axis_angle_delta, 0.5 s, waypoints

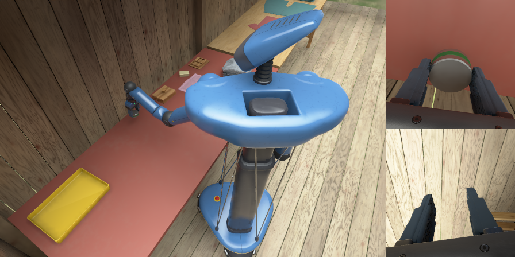R 378 -329 734, 15 -6 -99, 31 95 -1, 44. L 404 716 906, 6 10 -99, -85 53 0, 55. Base. Camera -841 266 2055, 69 3 -73, 1 -100 -3

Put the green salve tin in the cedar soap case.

right position: 0.0 0.0 0.0
left position: 16.1 -10.6 0.0; rotation: -0.12 -0.94 -0.32 0.3; gripper: 4.9
base: 0.0 0.0 0.0
